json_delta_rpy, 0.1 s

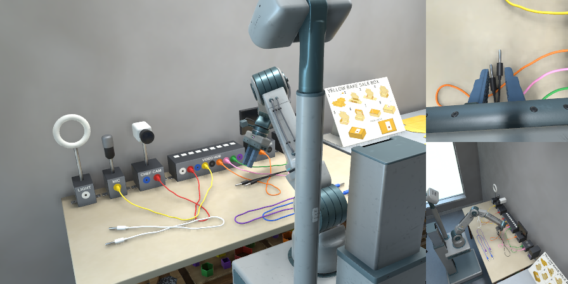R 573 -67 91, -3 47 -88, 100 8 1, 22. Base. Camera -633 593 703, 86 -37 -35, -41 -91 -6

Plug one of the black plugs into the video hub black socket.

{"arm": {"position": {"x": 0.3, "y": 2.3, "z": -3.1}}}
